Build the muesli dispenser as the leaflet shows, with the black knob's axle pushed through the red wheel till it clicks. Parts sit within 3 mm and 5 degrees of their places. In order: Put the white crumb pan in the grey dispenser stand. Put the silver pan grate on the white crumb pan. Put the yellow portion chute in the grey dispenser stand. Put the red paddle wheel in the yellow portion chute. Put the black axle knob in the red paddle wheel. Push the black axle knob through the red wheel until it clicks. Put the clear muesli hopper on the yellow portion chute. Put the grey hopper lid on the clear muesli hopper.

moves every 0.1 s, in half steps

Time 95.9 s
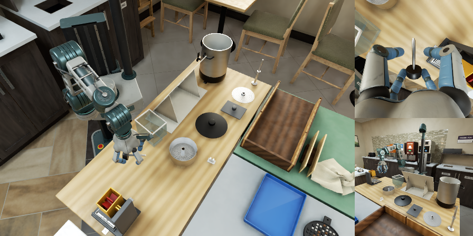C551 R450723373503600500426502433065t500455658i546500658m500539658r460500657e404633423

R402500466500538502500
R403504460500538502500
R405510452501538504500
R412516441501536504500
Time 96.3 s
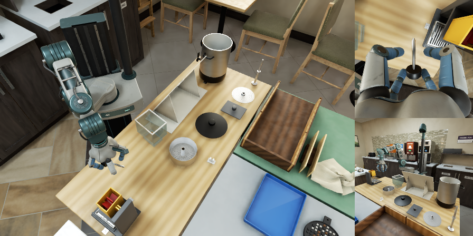C551 R430724364501600500410501457065t500455658i546500658m500539658r460500657e396632423

R422522432500534502500
R434524430500530502500e487520453
R448524433500524502500
R465522444498518502500
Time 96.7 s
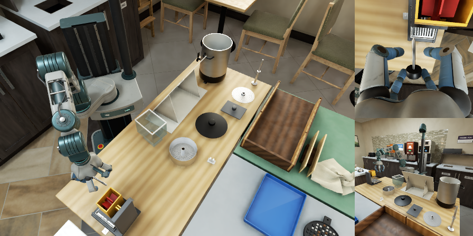C551 R416729349500600500403500476065t500455658i546500658m500539658r460500657e394636413

R477518454498514502500
R485512469498508500500
R491508480500504500500
R495504491
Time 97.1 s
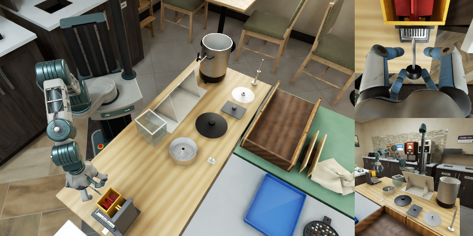C551 R413732343500600500402500482065t500455658i546500658m500539658r460500657e394639407

hold
R500498500498500500500
hold
Rt500487500i512500500m500499500r501500501
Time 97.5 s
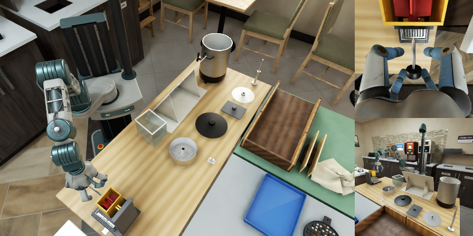C551 R413732343500600500402500482065t500455658i546500658m500539658r460500657e394639407

Rt500474501i515500501r502500501
Rt500473500i515500501
Rt500473497i515500500m500496499r506500499
Rt500474494i515500499m500495499r508500498
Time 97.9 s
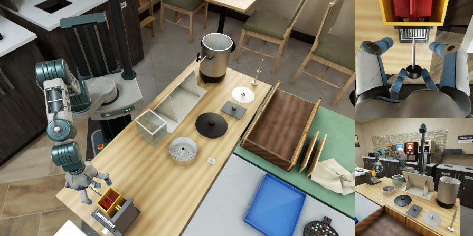C551 R413732343500600500402500482102t500420657i565500659m500541658r460500659e394639407

Rt500474492i515500498m500493498r509500497
Rt500480493i515500497m500492498r508500497
Rt500485494i515500497m500490497
Rt500488495i515500496r507500497
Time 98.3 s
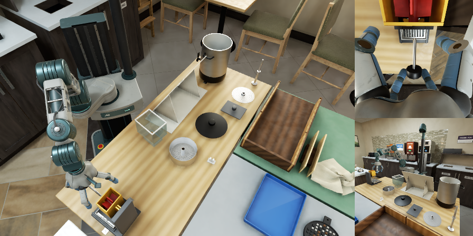C551 R413732343500600500402500482128t500393648i583500656m500540658r461500658e394639407

Rt500490495i515500495m500489496
hold
hold
hold
